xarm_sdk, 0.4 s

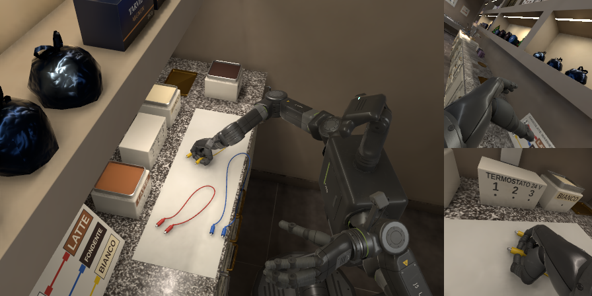R 520 -290 901, 21 22 -95, 70 -71 -1, 2, tips 18 34 105, 19 58 107, 6 44 71, -10 40 63, -21 39 57. L 365 379 1397, 92 -35 -16, -38 -90 -21, 96, tips 15 12 123, 21 -106 124, 4 -106 125, -13 -107 122, -28 -104 102. Base. Camera 518 755 2046, -6 -70 -71, -100 4 4
right.set_servo_cartesian([520.3, -289.8, 901.2, -179.6, -17.9, 44.4])
right.set_gripper_position(14)
right.move_thumb(17.9, 34.0, 105.3)
right.move_index(19.3, 57.5, 106.9)
right.move_middle(6.3, 43.7, 71.2)
right.move_ring(-9.7, 40.0, 62.6)
right.move_little(-21.0, 39.1, 56.6)
left.set_servo_cartesian([365.3, 378.9, 1397.1, -126.9, -75.0, -74.8])
left.set_gripper_position(850)
left.move_thumb(15.0, 12.0, 123.1)
left.move_index(21.1, -105.6, 124.2)
left.move_middle(4.0, -106.2, 125.3)
left.move_ring(-12.6, -106.9, 121.5)
left.move_little(-28.2, -104.4, 102.2)
base.move(0.0, 0.0, 0.0)

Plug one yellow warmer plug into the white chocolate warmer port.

right.set_servo_cartesian([526.2, -321.4, 943.6, -176.8, -19.1, 34.8])
right.set_gripper_position(4)
right.move_thumb(17.9, 41.7, 102.3)
right.move_index(19.6, 49.7, 103.9)
right.move_middle(6.3, 43.7, 67.1)
right.move_ring(-9.7, 40.0, 58.6)
right.move_little(-20.7, 39.9, 52.9)
base.move(0.0, -0.2, 0.0)
